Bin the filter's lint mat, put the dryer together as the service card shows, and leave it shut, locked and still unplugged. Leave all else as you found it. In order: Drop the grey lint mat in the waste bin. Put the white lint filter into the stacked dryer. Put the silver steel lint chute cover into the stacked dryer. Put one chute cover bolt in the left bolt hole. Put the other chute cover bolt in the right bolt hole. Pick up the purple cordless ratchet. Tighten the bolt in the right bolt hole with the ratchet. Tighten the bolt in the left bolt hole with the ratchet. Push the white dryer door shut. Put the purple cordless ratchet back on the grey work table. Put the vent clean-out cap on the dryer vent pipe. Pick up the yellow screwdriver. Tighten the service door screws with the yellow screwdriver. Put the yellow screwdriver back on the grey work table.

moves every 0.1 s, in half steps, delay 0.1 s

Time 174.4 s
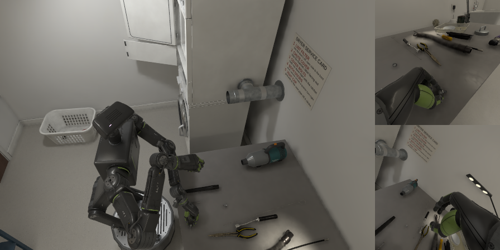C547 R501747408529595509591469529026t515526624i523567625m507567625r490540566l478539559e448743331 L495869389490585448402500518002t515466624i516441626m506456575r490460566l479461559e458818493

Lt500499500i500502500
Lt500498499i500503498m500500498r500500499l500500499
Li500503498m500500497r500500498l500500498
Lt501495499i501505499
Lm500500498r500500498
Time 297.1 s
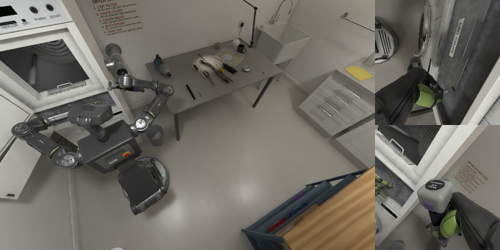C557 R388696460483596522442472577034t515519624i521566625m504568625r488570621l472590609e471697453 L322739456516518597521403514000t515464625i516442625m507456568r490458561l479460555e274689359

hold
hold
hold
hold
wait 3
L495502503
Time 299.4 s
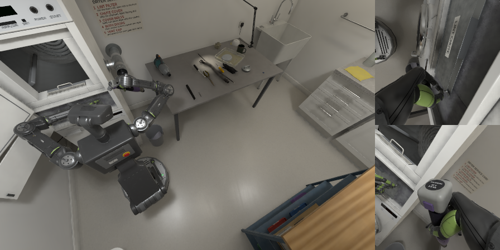C557 R388696460483596522442472577034t515519624i521566625m504568625r488570621l472590609e471697453 L320741460516518597521403514000t515464625i516442625m507456568r490458561l479460555e274691361

L495498505
L496498501
hold
hold
hold
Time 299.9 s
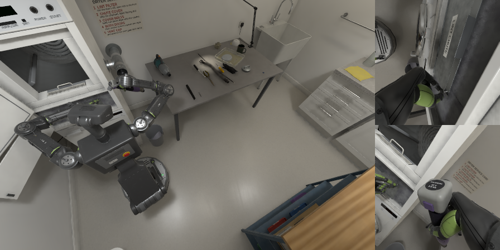C557 R388696460483596522442472577034t515519624i521566625m504568625r488570621l472590609e471697453 L319741461516518597521403514000t515464625i516442625m507456568r490458561l479460555e275691361

hold
L500496498
L498496500
hold
L500498500
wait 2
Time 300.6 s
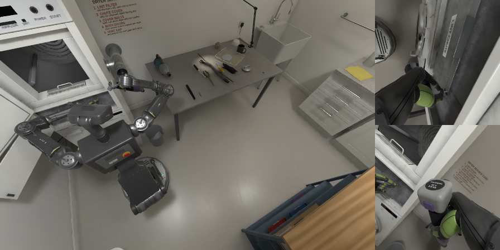C557 R388696460483596522442472577034t515519624i521566625m504568625r488570621l472590609e471697453 L319741462516518597521403514000t515464625i516442625m507456568r490458561l479460555e275691362

hold
hold
hold
L498496498
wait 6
L500498498
L498498498
hold
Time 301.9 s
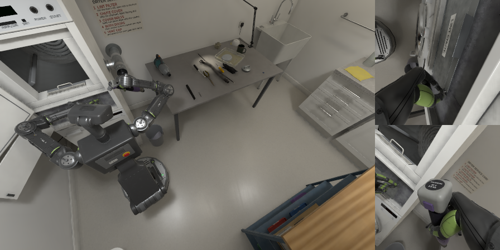C557 R388696459483596523442472577034t515519624i521566625m504568625r488570621l472590609e471697453 L319741463516518597521403514000t515464625i516442625m507456568r490458561l479460555e275691362

hold
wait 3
L500496498496500509500e513484512
L500494498492500518500
L502494498489500523500
L502494500489498523500
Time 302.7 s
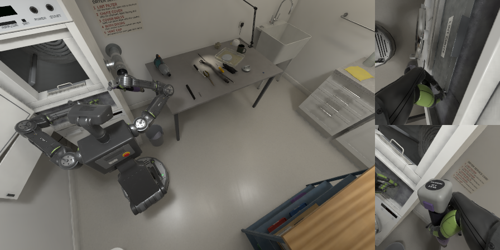C557 R388696460483596522442472577034t515519624i521566625m504568625r488570621l472590609e471697453 L319741463515523596529406518000t515464625i516442625m507456568r490458561l479460555e278687365

Rt497519496i501499500r499498500 L500494500489498525500
L500494498487500525500
L502494498487500525500
L502494500489500525500m500500499
L502494500489500525500r500500499
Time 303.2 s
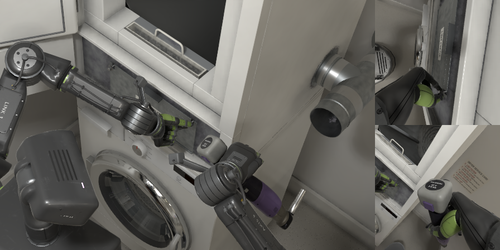C551 R548784447514596525548472583033t515519624i522566625m504568625r487570621l472590609e574785368 L524828512588537530546418466000t515463624i516442625m507456568r490458561l479460555e427768505

L498494498518498522500l500500499
L498496498518498522500
L500496498517500520500
L498496498515500519500t500496499i501505499e534484474
L498496500515500517500t499496499
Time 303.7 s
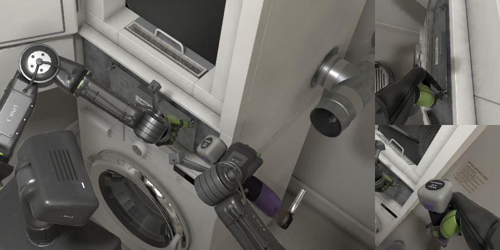C551 R548784447514596525548472583033t515519624i522566625m504568625r487570621l472590609e574785368 L524828511580548537560435454000t515463624i516442626m507456568r490459560l478460554e436764499

L498496500510500510500l501500501
hold
hold
hold
hold
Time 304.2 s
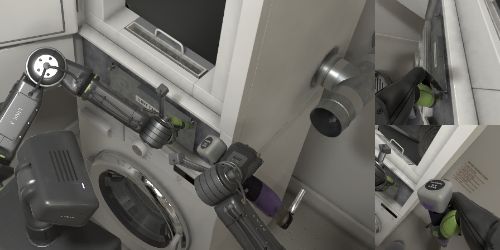C551 R548784447514596525548472583033t515519624i522566625m504568625r487570621l472590609e574785368 L524828511576551540564442450000t515463625i516442626m507456568r490458560l479460555e438763497

Rt498518496r501497499 L498498500
hold
hold
L496498497
L494498497
hold
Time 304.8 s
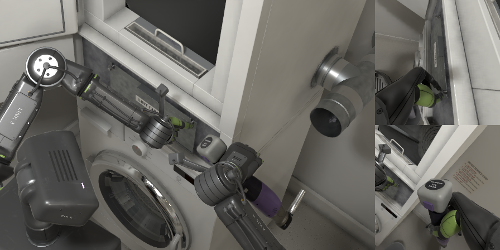C551 R548784447514596525548472583033t516519624i522566625m505568625r488570621l472590609e574785368 L524828511576551540564442450000t515463625i516442626m507456568r490458560l479460555e438763497

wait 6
Lt500498499i500503499
Lt499500500i499500500
Lt500502500i500498500
Lt500504500i500496500
Lt500510500i500490500m500500502r500500502l500500501
Li499491500l500500502
Lt500506500i499494500m500500502r500500503
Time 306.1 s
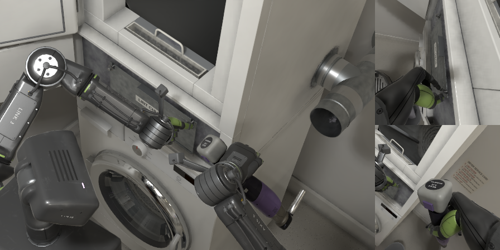C551 R548784447514596525548472583033t516519624i522566625m505568625r488570621l472590609e574785368 L524828511576551540564442450009t515470625i516435626m507456568r490459561l479460555e438763497

Li500499500m500500502l500500502
Lm500500502r500500502
Lm500500502r500500502l500500502
Lm500500502
Lm499500502l500501501
Lm499500502r500501501
Lm500500502l500501501
hold
R478490500498500502500 L488498488r500501501
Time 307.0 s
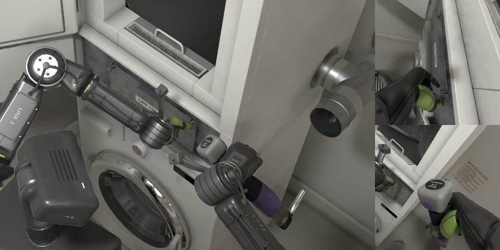C551 R548784447514596525548472583033t516519624i522566625m505568625r488570621l472590609e574785368 L524828511576551540564442450014t515474625i516432626m506457574r490459565l478461559e438763497

R445484501496500511500 L473498470
R413480506496498520500 L457498459
R397476506493498523500e492450553 L443500458500504498500
R393478514493498525500e486442552 L432508474500512498500
R395480526493498527500e481448566 L422516501501522496500
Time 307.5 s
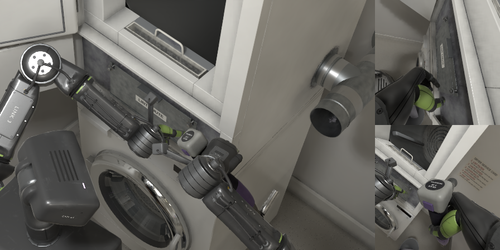C551 R529782448497598522550483585033t516519624i522566625m505568625r488570621l472590609e572775381 L514829503578550538563442448014t515474625i516432626m507457574r490460566l478461560e431759499

R403484546493498525500e478460579 L420522523501528494500
R414488565493498523500e475472585 L420524533503530494500
R429492580494500521500e473482584 L424522536503528496500
R444498591497500518500e474494581 L431520531501526496500
R455500597497498516500e471500576 L449514521501520496500
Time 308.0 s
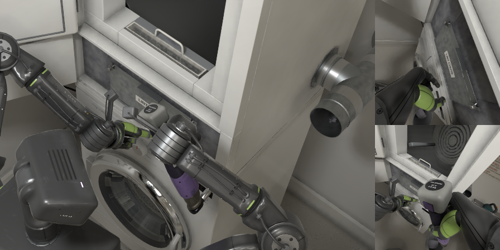C551 R506780464473595516551500586033t515519624i522566625m504568625r488570621l472590609e565768404 L494835509587546518545440434014t515474625i516432626m507457574r490460566l478461560e400765507

R459500598497498514500e467504575 L474506507502510498500
R460498598497500514500e463504572
R460500598497500514500e460506570
R470500590498500512500e463516564
R487498577500500508500
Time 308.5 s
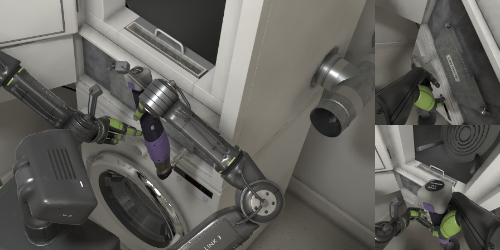C551 R493782492459590512549511586033t514519624i522566625m504569626r488571621l472590609e554770424 L489836511589545512539440430014t515474625i516432626m507457574r490460566l478461560e395767508

R507494558501500504500
R523492541
R526492523 L501496496
hold
hold
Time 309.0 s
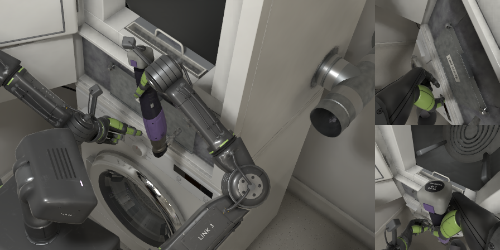C551 R496782505456589512549512586033t513519624i522566625m504569626r488571621l472590609e551772429 L489836511589545512540440430014t515474625i516432626m507457574r490460566l478461560e395767508

Rt501518496i499499500r500496499
hold
hold
hold
hold
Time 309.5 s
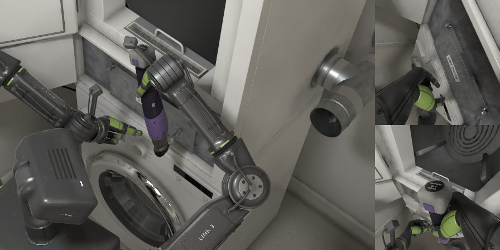C551 R496782505456589513549512586034t514519624i521566625m504569626r488571621l472590609e552772428 L489836511589545512540440430014t515474625i516432626m507457574r490460566l478461560e395767508

R501492496
Rt502518496
R501492496
R501492496498500500500
hold
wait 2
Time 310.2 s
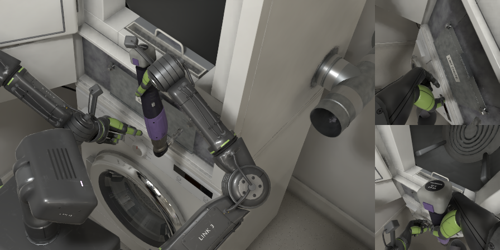C551 R496782505455589512549513586033t515519624i521566625m504569626r488571621l472590609e551772428 L489836511589545512540440430014t515474625i516432626m507457574r490460566l478461560e395767508

hold
R501494494 L503498494
hold
R501492494
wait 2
R506494503498502500500
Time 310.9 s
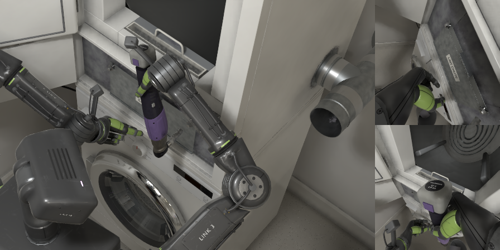C551 R496782505455589512549513586033t515519624i521566625m504569626r488571621l472590609e552772428 L490836511589545512540440430014t515474625i516432626m507457574r490460566l478461560e395767508

R510496510498504500500
R514498513498506500500
R514496513498506502500
R512496512498504502500
R508496510498504500500
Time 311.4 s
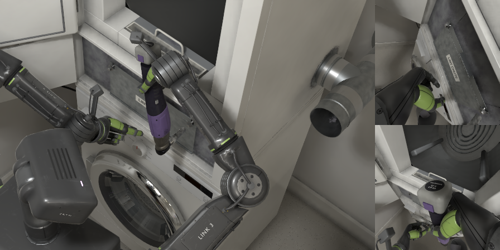C551 R499783509454588513552515584033t515519624i521566625m504569626r488571621l472590609e551773430 L490836511589545512540440430014t515474625i516432626m507457574r490460566l478461560e395767508

R507494507
R507492503
hold
hold
hold
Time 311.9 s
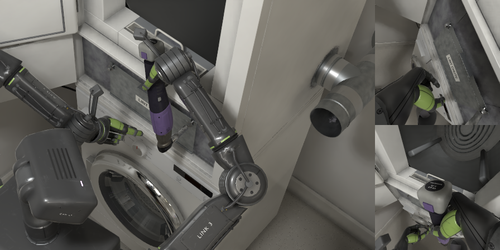C551 R500783511455588513553515583033t515519624i521566625m504569626r488571621l472590609e550773430 L490836511589545512540440430014t515474625i516432626m507457574r490460566l478461560e395767508

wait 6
R502492498
R504492501
R504492501
R504494501
R506494501
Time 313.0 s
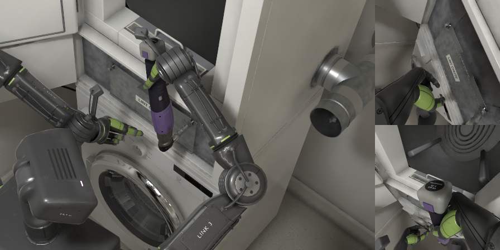C551 R501783512455588513553515583033t515519624i521566625m504569626r488571621l472590609e550773431 L490836511589545512540440430014t515474625i516432626m507457574r490460566l478461560e395767508

R506492501
R506492501
R504492501
hold
hold
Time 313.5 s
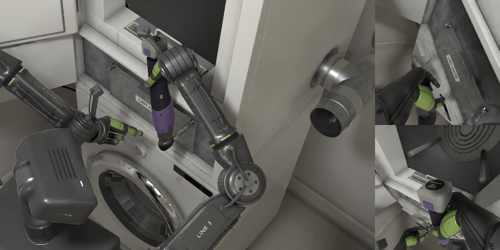C551 R502783513454588513553516583033t516519624i521566625m504569625r488570621l472590609e550773431 L490836511589545512540440430014t515474625i516432626m507457574r490460566l478461560e395767508

R503492496
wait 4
R503492496
R504492499
R504492501
R504492499
hold
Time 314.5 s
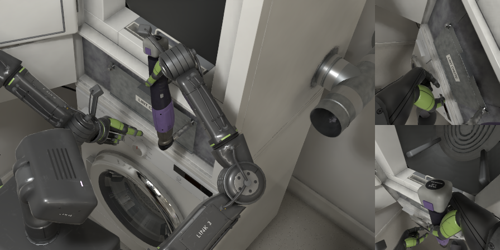C551 R502783514454588513553516583033t516519624i521566625m504569625r488570621l472590609e549773431 L490836511589545512540440430014t515474625i516432626m507457574r490460566l478461560e395767508

R503492496t498518496m500490496
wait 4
Rt497518496
hold
hold
R499494494t498527492i500495498m500488494r501497500l500499500
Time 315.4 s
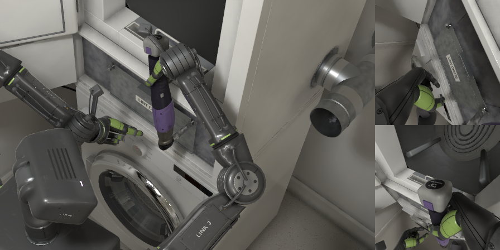C551 R503783514454588513553516583033t516519624i521566625m504568625r488570621l472590609e549773431 L490836511589545512540440430014t515474625i516432626m507457574r490460566l478461560e395767508

R498494491t498530491i500493498m500487494
R496492489t499533490i500491498m501484494r501496499l500499500
R496492487i500495499r500495499l500498501
R496492489m501483494
R496492489
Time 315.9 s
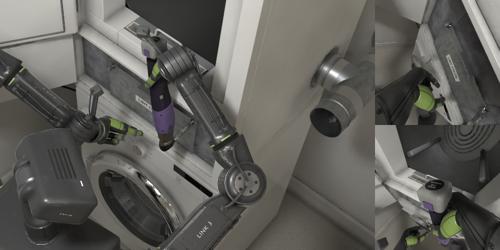C551 R501783512454588513554515583030t515520624i521562624m504569626r488571621l472588610e550773431 L490836511589545512540440430014t515474625i516432626m507457574r490460566l478461560e395767508

Rl500501500
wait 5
Ri500497500r501494498
hold
hold
R496494497t501533489i500495499m501482493
R494496499t501534488
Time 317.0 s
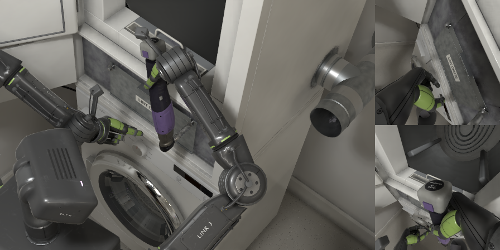C551 R501783512455588513553515583031t514520624i521563625m503569626r488571621l472588610e550773431 L490836511589545512540440430014t515474625i516432626m507457574r490460566l478461560e395767508

hold
R499494496
hold
hold
hold
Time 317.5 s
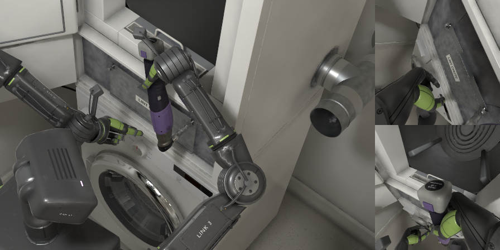C551 R500783512455588513553515583030t514521624i521562625m503569626r488571621l472588610e550773431 L490836511589545512540440430014t515474625i516432626m507457574r490460566l478461560e395767508

R501492496
hold
hold
hold
hold
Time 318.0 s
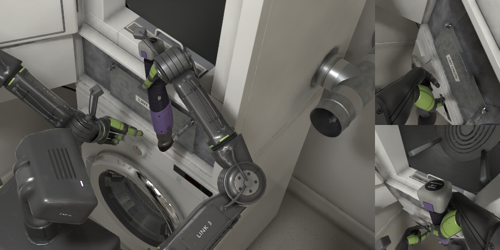C551 R500783512455588513553515583030t514521624i521562625m503569626r488571621l472588610e550773431 L490836511589545512540440430014t515474625i516432626m507457574r490460566l478461560e395767508

hold
Rt502534488r500494499
hold
hold
hold
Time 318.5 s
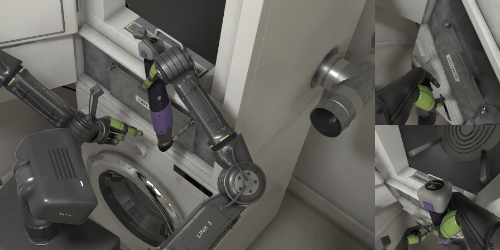C551 R500783512455588513553515583030t514521624i521562625m503569626r488571621l472588610e550773431 L490836511589545512540440430014t515474625i516432626m507457574r490460566l478461560e395767508

hold
hold
hold
hold
hold
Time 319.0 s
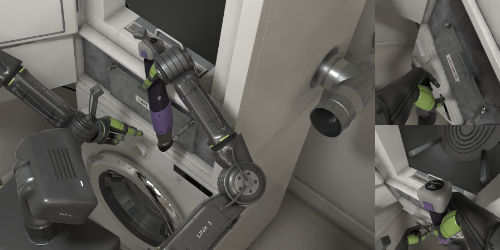C551 R500783512455588513553515583030t514521624i521562625m503569626r488571621l472588610e550773431 L490836511589545512540440430014t515474625i516432626m507457574r490460566l478461560e395767508

hold
hold
hold
hold
hold
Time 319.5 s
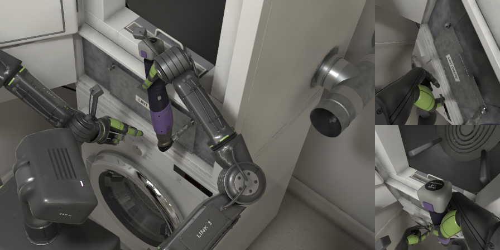C551 R500783512455588513553515583030t514521624i521562625m503569626r488571621l472588610e550773431 L490836511589545512540440430014t515474625i516432626m507457574r490460566l478461560e395767508

hold
hold
hold
hold
Rt503534488i499496499m501481492
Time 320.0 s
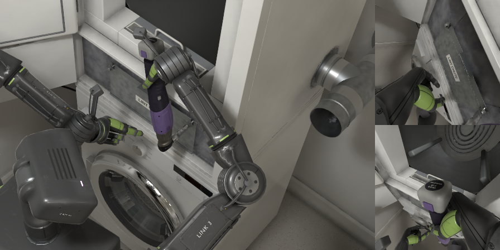C551 R500783512455588513553515583030t514521624i521562625m503569626r488571621l472588610e550773431 L490836511589545512540440430014t515474625i516432626m507457574r490460566l478461560e395767508

hold
hold
hold
hold
hold
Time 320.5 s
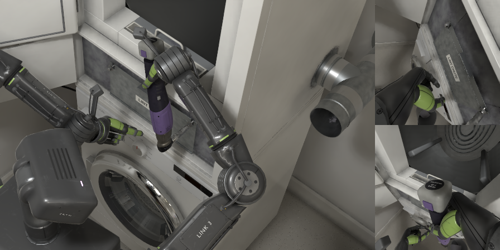C551 R500783512455588513553515583030t515521624i521562625m503569625r488571621l472588610e550773431 L490836511589545512540440430014t515474625i516432626m507457574r490460566l478461560e395767508

hold
hold
hold
hold
hold
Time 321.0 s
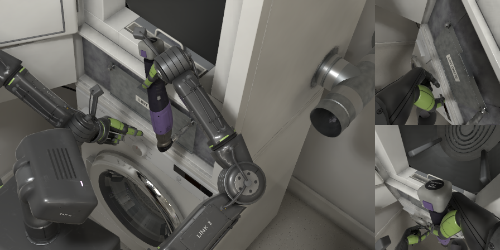C551 R500783512455588513553515583030t515521624i521562625m503569625r488571621l472588610e550773431 L490836511589545512540440430014t515474625i516432626m507457574r490460566l478461560e395767508

hold
hold
hold
hold
hold
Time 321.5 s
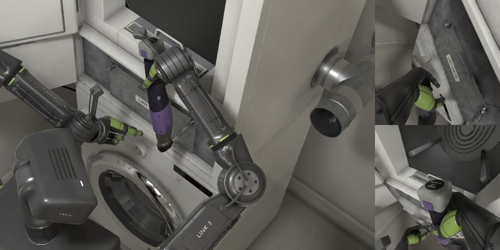C551 R500783512455588513553515583030t515521624i521562625m503569625r488571621l472588610e550773431 L490836511589545512540440430014t515474625i516432626m507457574r490460566l478461560e395767508

hold
hold
hold
hold
hold
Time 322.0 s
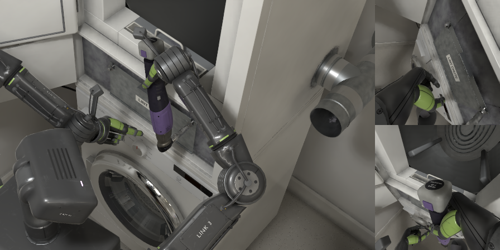C551 R500783512455588513553515583030t515521624i521562625m503569625r488571621l472588610e550773431 L490836511589545512540440430014t515474625i516432626m507457574r490460566l478461560e395767508

Rt501534488m502481492r500493498
hold
hold
hold
hold
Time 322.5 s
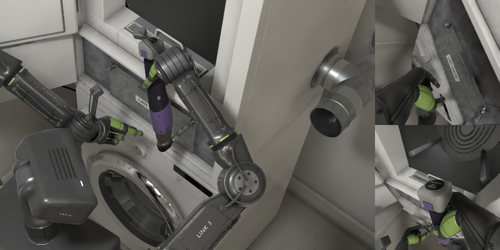C551 R500783512455588513553515583030t515521624i521562625m504569625r488570621l472588610e550773431 L490836511589545512540440430014t515474625i516432626m507457574r490460566l478461560e395767508

hold
hold
hold
hold
hold
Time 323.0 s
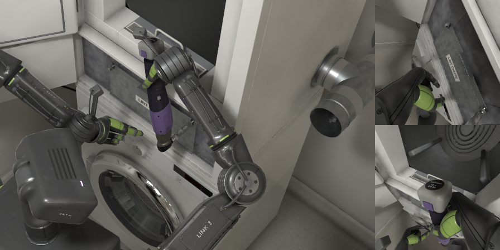C551 R500783512455588513553515583030t515521624i521562625m504569625r488570621l472588610e550773431 L490836511589545512540440430014t515474625i516432626m507457574r490460566l478461560e395767508

hold
hold
hold
hold
hold
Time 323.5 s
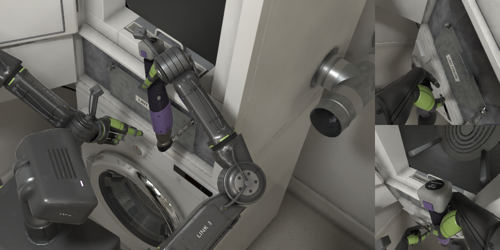C551 R500783512455588513553515583030t515521624i521562625m504569625r488570621l472588610e550773431 L490836511589545512540440430014t515474625i516432626m507457574r490460566l478461560e395767508

hold
hold
hold
hold
hold
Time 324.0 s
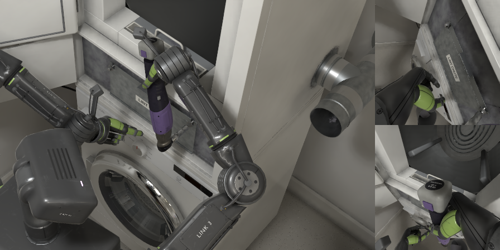C551 R500783512455588513553515583030t515521624i521562625m504569625r488570621l472588610e550773431 L490836511589545512540440430014t515474625i516432626m507457574r490460566l478461560e395767508

hold
hold
hold
R502494500
R503494505
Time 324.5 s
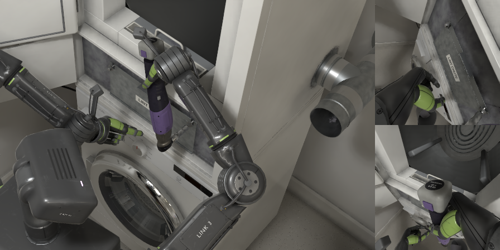C551 R500783512455588513553515583030t515521624i521562625m504569625r488570621l472588610e549773431 L490836511589545512540440430014t515474625i516432626m507457574r490460566l478461560e395767508

R505494505
R506494503
R506494501
R506492501t499534488
R506494499
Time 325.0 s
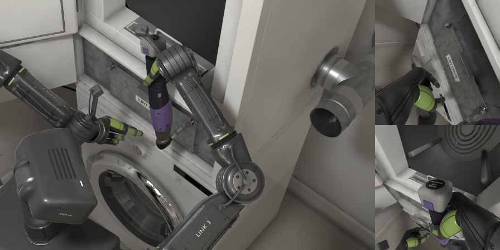C551 R501783514454588513553515583030t516521624i521563625m504569625r488570621l472588610e549774432 L489836511589545512540440430014t515474625i516432626m507457574r490460566l478461560e395767508

hold
hold
hold
hold
hold
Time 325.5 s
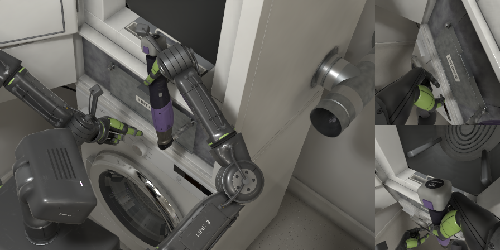C551 R501783515454588513553515583030t516521624i521563625m504569625r487570621l472588610e549774432 L489836511589545512540440430014t515474625i516432626m507457574r490460566l478461560e395767508

hold
hold
hold
Rt497534488
hold
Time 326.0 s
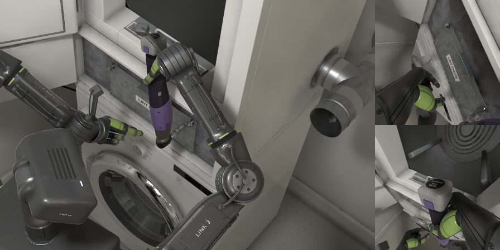C551 R501783515454588513553516583030t516521624i521563625m504569625r487570621l472588610e549774432 L489836511589545512540440430014t515474625i516432626m507457574r490460566l478461560e395767508

hold
hold
hold
hold
hold
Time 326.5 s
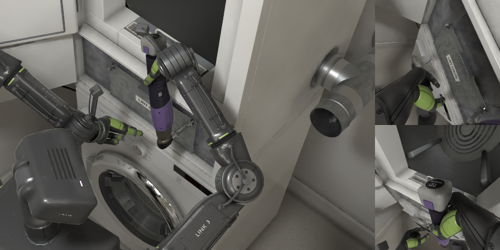C551 R501783515454588513553516583030t516521624i521563625m504569625r487570621l472588610e549774432 L489836511589545512540440430014t515474625i516432626m507457574r490460566l478461560e395767508

hold
hold
hold
hold
R503494496
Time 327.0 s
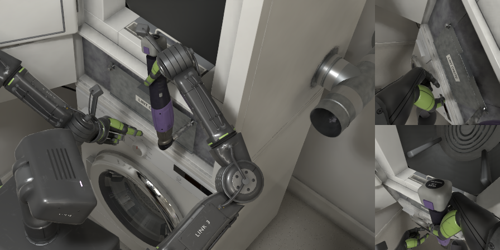C551 R501782515454588513553515583030t516521624i521563625m505569625r487570621l472588610e549773432 L489836511589545512540440430014t515474625i516432626m507457574r490460566l478461560e395767508

hold
Rt496534488
hold
hold
hold
